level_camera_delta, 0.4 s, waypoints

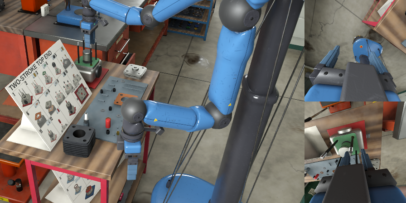R -248 800 1587, 0 100 0, 27 0 96, 36. L -3 829 799, 0 100 0, -13 0 99, 94. Base. Camera 1775, 5 58 81, 100 -8 0

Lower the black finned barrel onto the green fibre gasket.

R505443469500512499506 L500500500500500501500 B500500500
